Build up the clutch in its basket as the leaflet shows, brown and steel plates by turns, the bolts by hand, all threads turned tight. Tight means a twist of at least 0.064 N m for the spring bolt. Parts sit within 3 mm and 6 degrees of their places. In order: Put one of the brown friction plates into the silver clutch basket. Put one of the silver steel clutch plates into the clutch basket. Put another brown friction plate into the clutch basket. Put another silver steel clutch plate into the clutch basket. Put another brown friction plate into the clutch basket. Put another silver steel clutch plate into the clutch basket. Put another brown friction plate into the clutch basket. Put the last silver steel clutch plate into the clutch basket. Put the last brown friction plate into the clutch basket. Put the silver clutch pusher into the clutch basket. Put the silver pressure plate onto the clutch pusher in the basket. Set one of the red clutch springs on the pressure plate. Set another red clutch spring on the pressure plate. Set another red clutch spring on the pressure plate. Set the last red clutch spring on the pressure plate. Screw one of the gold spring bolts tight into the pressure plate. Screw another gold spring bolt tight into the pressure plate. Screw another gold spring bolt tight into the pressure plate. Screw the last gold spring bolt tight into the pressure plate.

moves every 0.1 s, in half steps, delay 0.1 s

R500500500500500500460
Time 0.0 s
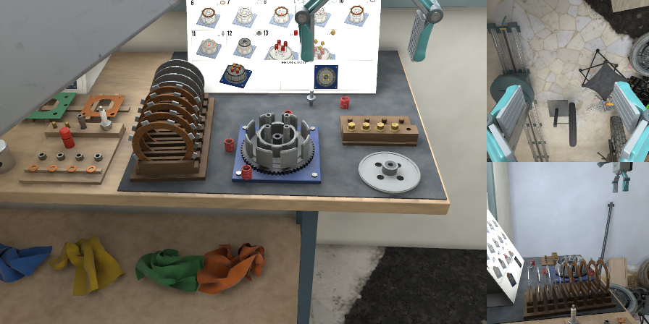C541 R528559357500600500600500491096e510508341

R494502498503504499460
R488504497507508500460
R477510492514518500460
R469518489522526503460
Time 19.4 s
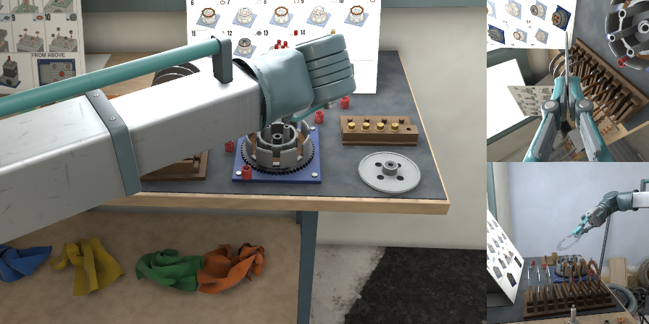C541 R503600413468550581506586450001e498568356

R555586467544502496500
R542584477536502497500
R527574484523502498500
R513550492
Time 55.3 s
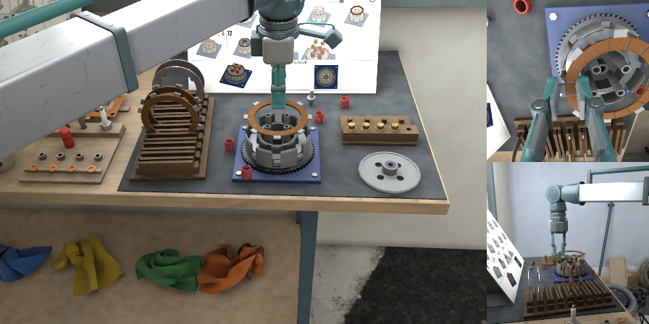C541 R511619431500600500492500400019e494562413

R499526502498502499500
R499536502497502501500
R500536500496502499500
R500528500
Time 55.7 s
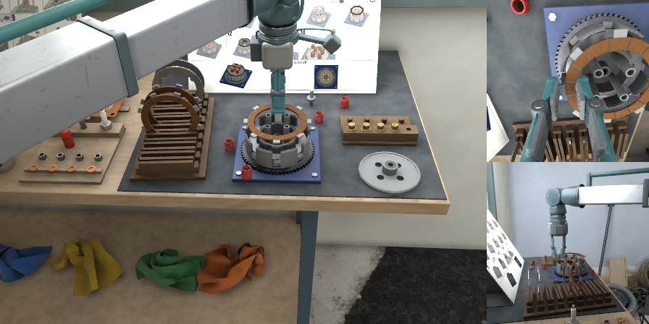C541 R511622432500600499491499400019e494565414

R500520500
R500514500
R500512500500500500510
R500508500500500500507
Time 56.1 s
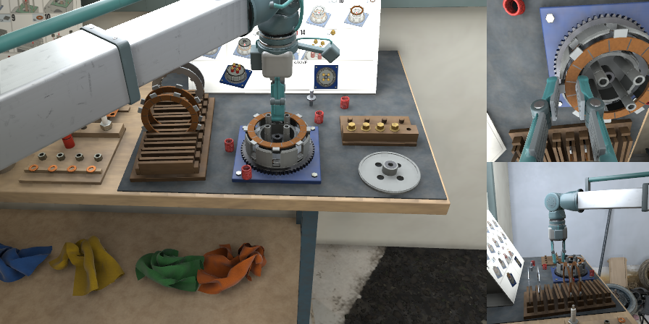C541 R511626432500600498491498400019e494569414

hold
hold
hold
hold
R500474500
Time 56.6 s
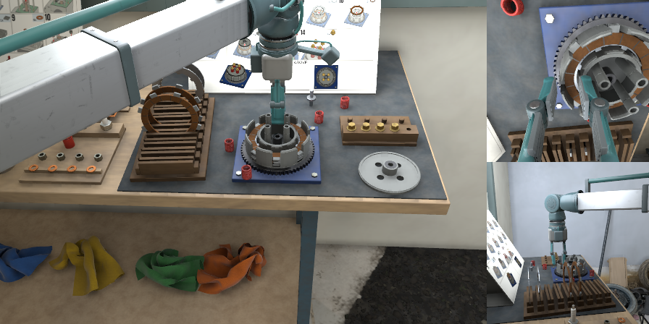C541 R511627432500600498491498400026e494569414

R499450502500500500489
R489436505
R474438514
R446446531
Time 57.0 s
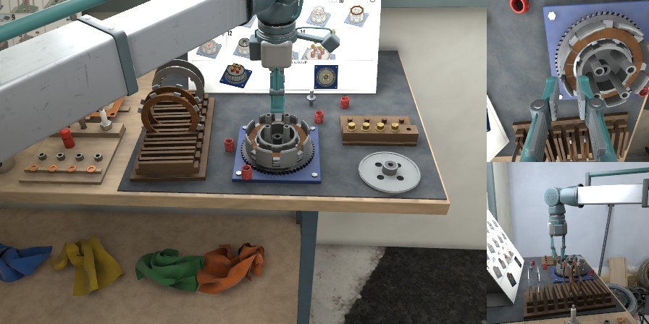C541 R510620432500600498491498400016e493564415

R417452548
R393458559
R383462564501498503500
R378468563502496511500
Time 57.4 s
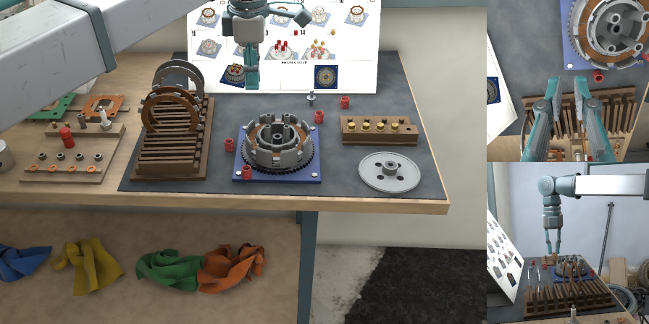C541 R496612440500600498491498400015e483557420

R377472565503494517500
R377476565503494521500
R381482560503492524500
R399494550504492522500
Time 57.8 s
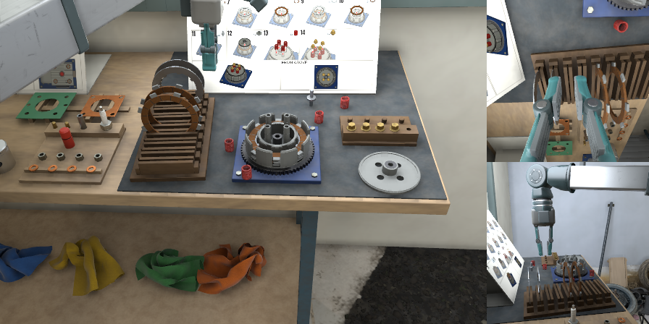C541 R476607450492600499494498400015e469552429

R422504537504494522500
R455508520503496514500
hold
R493502503
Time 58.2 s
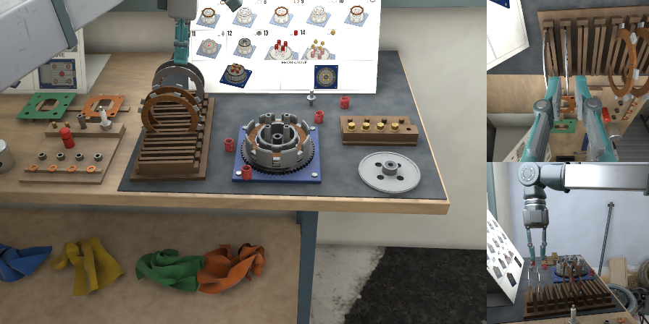C541 R464608456481598500498500400015e462553434

hold
hold
R497512501
R494522501502500501500
R493530500
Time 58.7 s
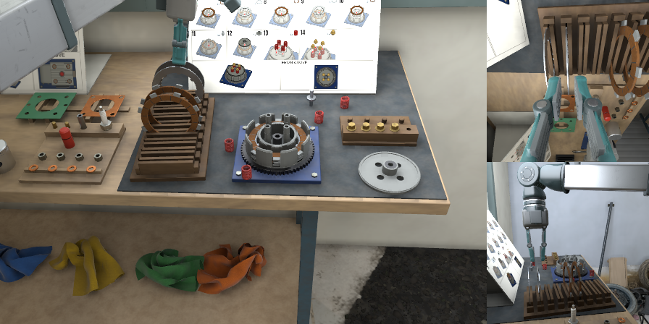C541 R464608456481598500498500400015e462553435

R494530501
R496530499
R494530501
R496524499
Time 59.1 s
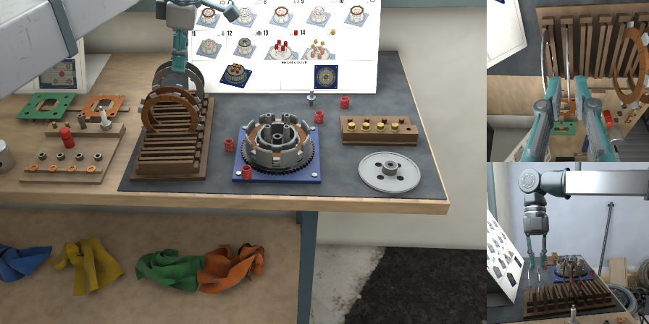C541 R462613456480598501498501400015e461558434

R497516501
R498508499
hold
hold
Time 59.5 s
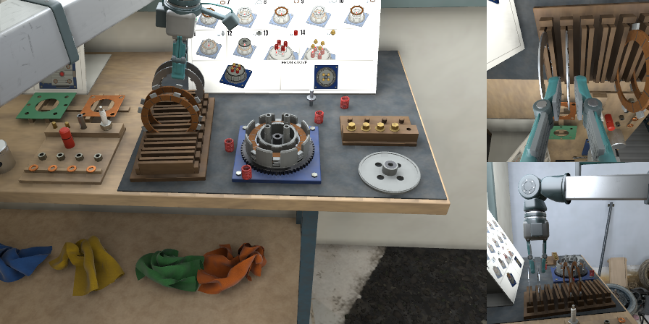C541 R462616456480598501498501400015e461561434

R500500500500500500485
hold
hold
hold
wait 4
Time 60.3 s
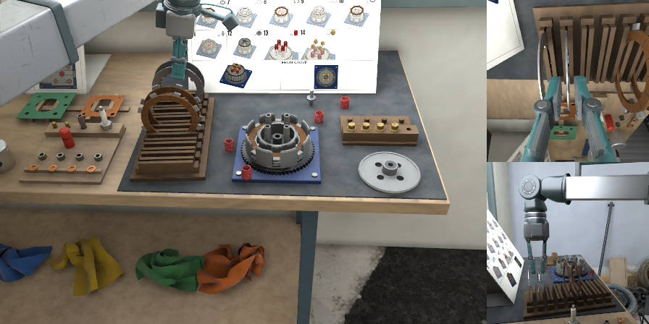C541 R462616456480598501498501400011e460561434

hold
hold
hold
hold
R500476500
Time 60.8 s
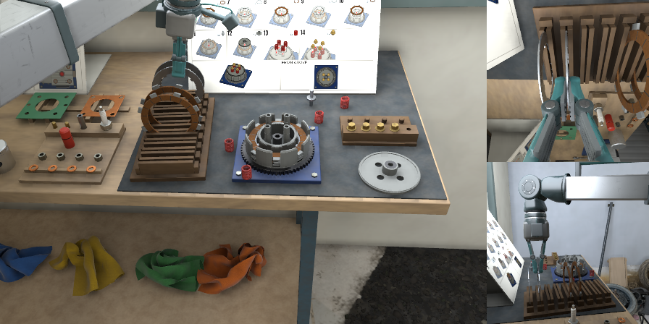C541 R462616456480598501498501400001e460561434

R500452500
R503440499502500501500
R508446496506498502500
R519462489514496504500
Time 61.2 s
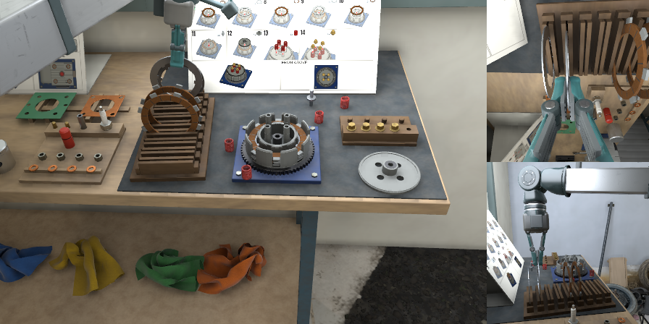C541 R462609456480598501498501400001e461556434

R529474481526494505500
R546482471536494507500
R559488458543494507500
R573494448548494508500
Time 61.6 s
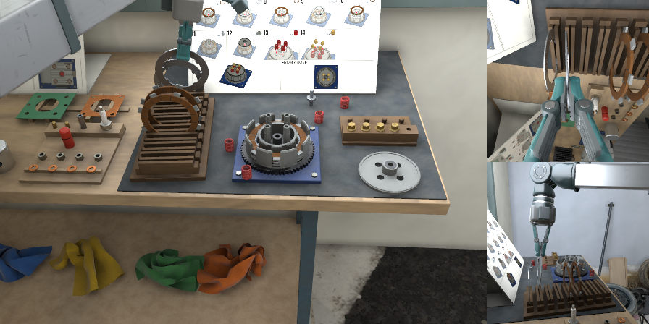C541 R467605453477596515501515401001e465552426

R582498439548492508500
R588502433549492506500
R591504429548494503500
R590510423548496503500
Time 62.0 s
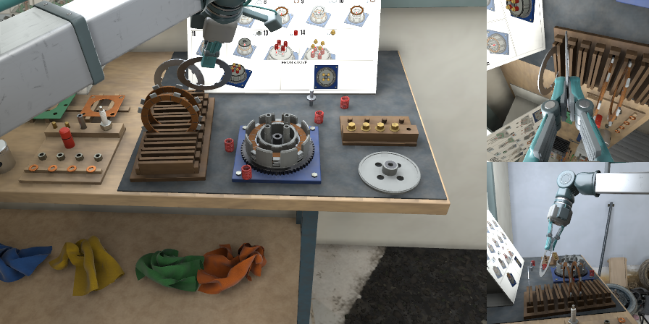C541 R481605443472588539504542409001e478555405

R589514420549496502500
R586520418549496502500
R583522419550496500500
R575526420549496499500
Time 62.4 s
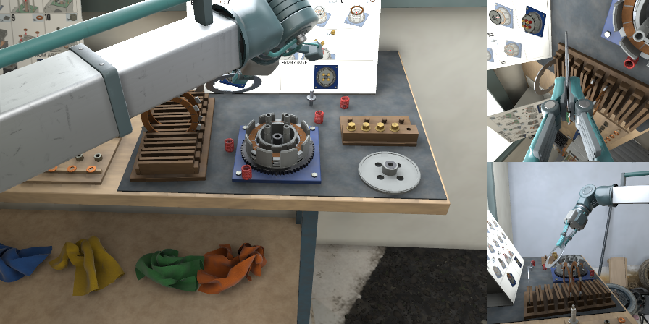C541 R495607430469573561505566425001e492564382

R570528424549498499500
R559530429547500498500
R552532433547500498500
R543532442548500496500
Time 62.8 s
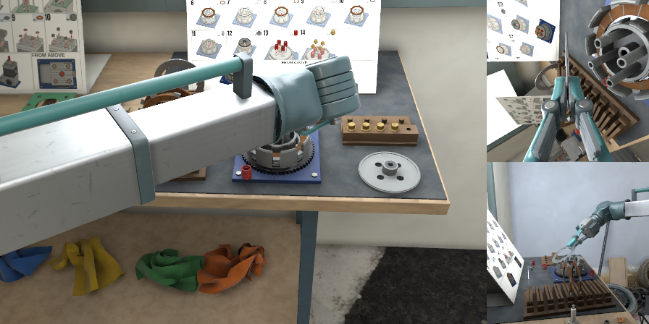C541 R507612418469553579506584446001e502577362

R535532451547500498500
R526532462540502498500
R516530472531502497500
R508520484518502498500
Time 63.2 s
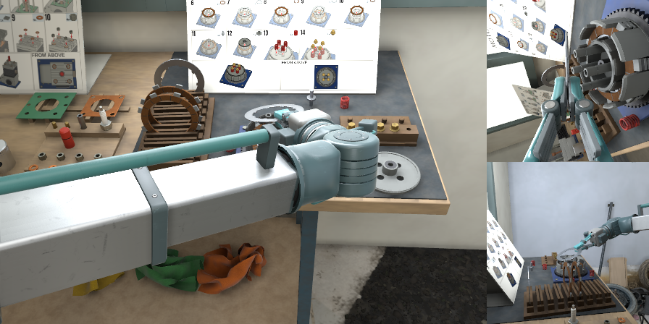C541 R512617410470532590507595469001e507592348

R504510493
hold
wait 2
R498506499502500501500
R498514499
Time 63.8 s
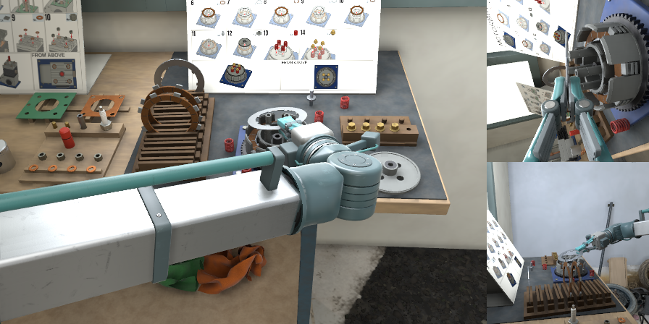C541 R513619408471527592508596474001e508598345

R498520499
R501520498502500501500
R501518498
R500516500
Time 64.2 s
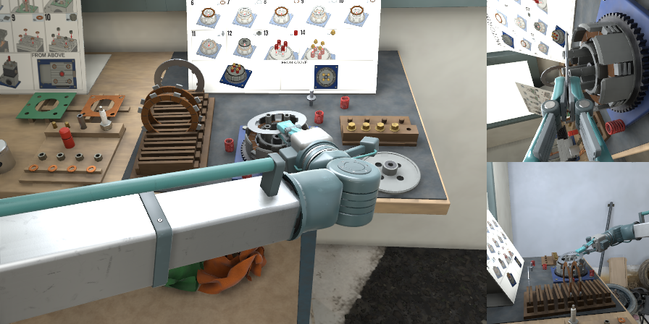C541 R513622408471526592508597475001e508601345

R500514500
R500512500500500500510
R500508500500500500507
hold
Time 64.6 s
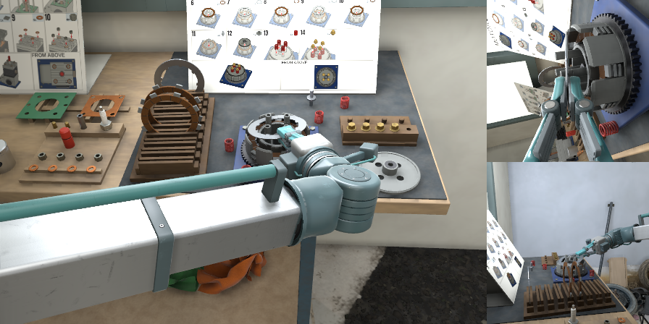C541 R513624408470526592507597476002e508603345

hold
hold
hold
R506498484
R511492466
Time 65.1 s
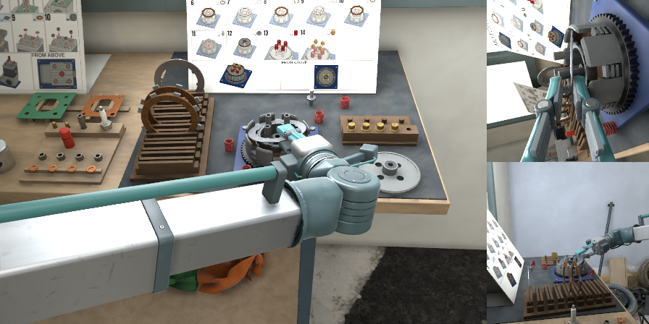C541 R513625408470525592507597476013e508604345

R514488454
R513482456
R508476467502502501500
R498472477502504504520
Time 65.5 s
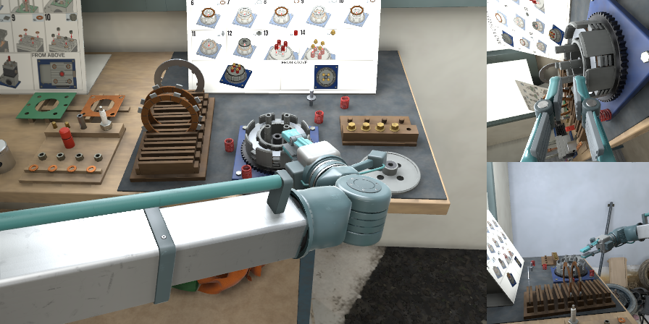C541 R515623401471526592507597476013e509602340

R475472491503510509500
R449476504506516516500
R416482521509522523500
R393486534512526525500
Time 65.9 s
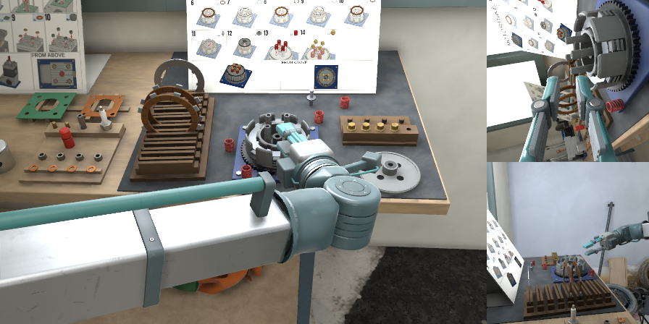C541 R511618400475522594500597478025e505599337

R377488540511526527500
R372490544512524525500
R372492544512522525500
R374494545514522526500
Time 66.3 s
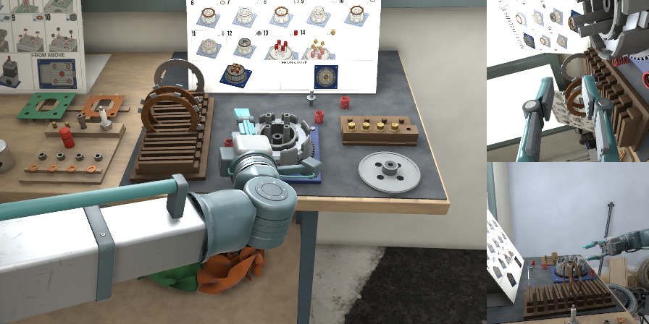C541 R491616407486512598483597485033e481601339

R377496548514522529500
R383496549514524529500
R405498549513518523500
R430500547509512516500
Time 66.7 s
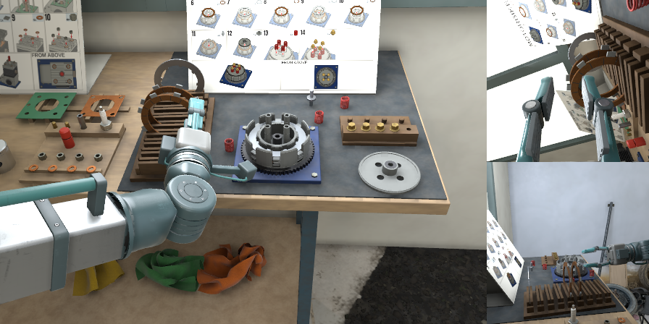C541 R471615415498503600467594497033e456604343

R461502534504506508500
hold
hold
hold
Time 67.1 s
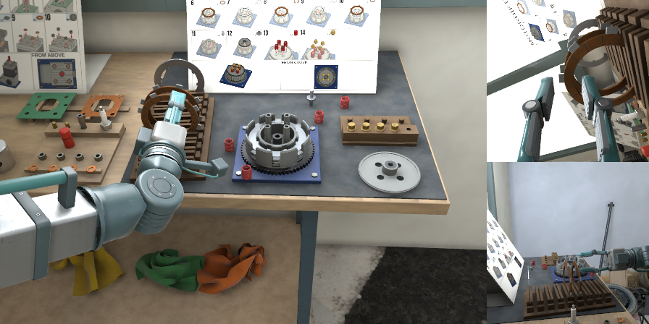C541 R464616420502500600462592501033e446606348

hold
R499498512
R501496524
R500496529
R501498527
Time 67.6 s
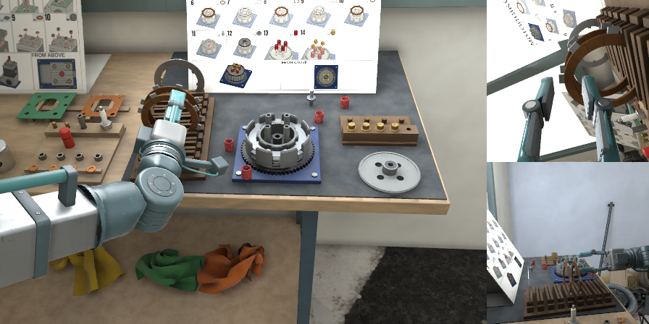C541 R464615421502500600462592501033e446606349

R501498517
R501500513
R500500507
hold
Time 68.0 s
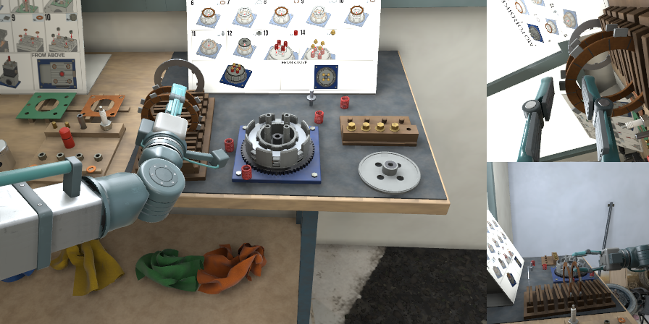C541 R464615425502500600462592501033e446606352

hold
R500500500500500500467
hold
hold
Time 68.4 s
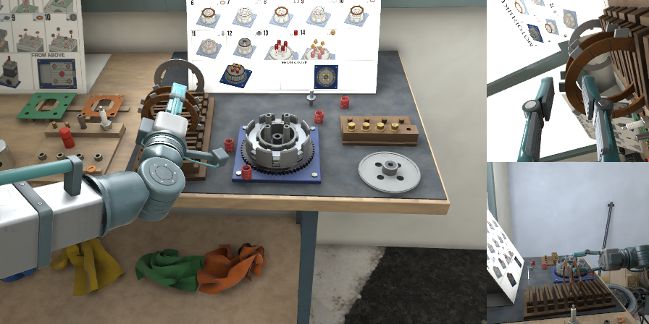C541 R464615426502500600462592501031e446606353

hold
hold
hold
hold
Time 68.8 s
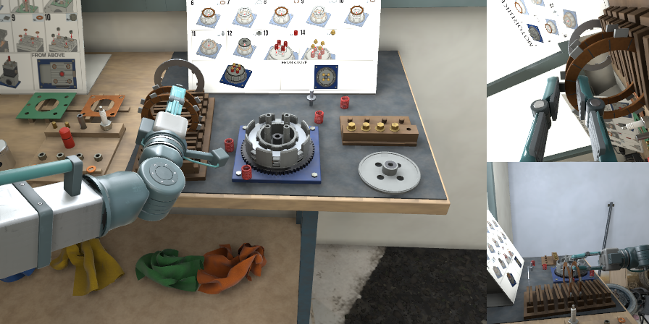C541 R464615426502500600462592501019e446606353

hold
R500474500
R500448500
R503436499491498499500
R504442498482498498500
R508462498470498494500
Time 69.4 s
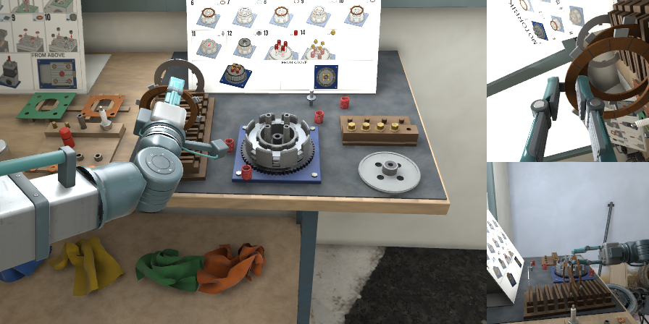C541 R464609426502501600462593500019e446600352

R514474497461500493500
R521484497455500492500
R528490497451498491500
R534494499451498491500
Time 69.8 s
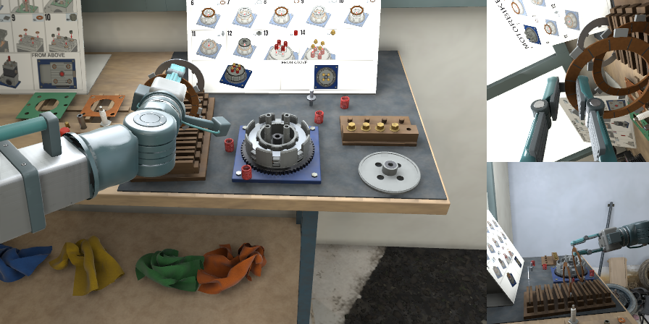C541 R465603426501521598465592481019e448586353

R540496501449496490500
R547498502451496491500
R551500503449496490500
R557504504450496493500
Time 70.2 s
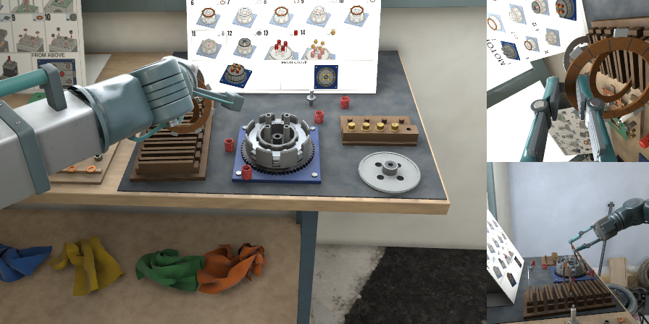C541 R472602426501547588471584455019e453573358

R562506505450494493500
R568510507450494493500
R571514509448492494500
R573516510448492494500
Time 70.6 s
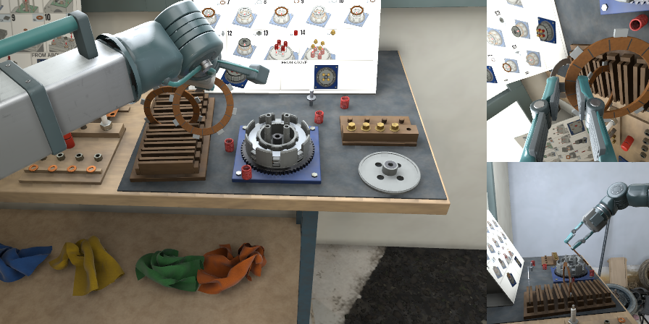C541 R481603426501570571476569432019e463563368

R573520513450492496500
R573522513450492496500
R572526514450492496500
R569528515450490496500
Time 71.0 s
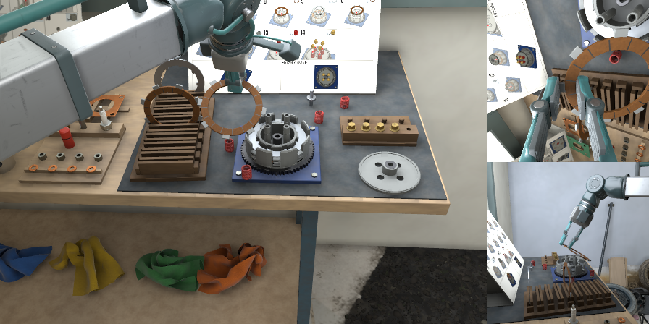C541 R493606428500587549481548414019e476557383

R565530514449490497500
R560534511451490498500
R552536508452490499500
R542542506460492499500
